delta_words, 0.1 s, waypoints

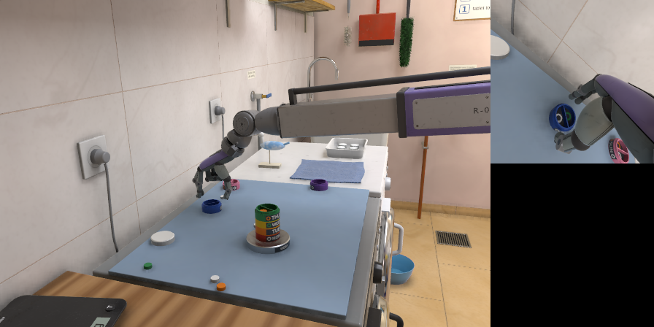R -107 393 1042, 1 100 0, -94 0 34, 65, tips 15 8 122, 24 88 123, 6 88 123, -9 32 78, -19 32 71. Base. Camera 1307, -1 28 96, 100 4 0

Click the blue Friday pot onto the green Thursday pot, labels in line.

R left 6 down 4 away 10 ccw 1 open 1t500500500i500500499m501500500r500500499l500500501 B500500500
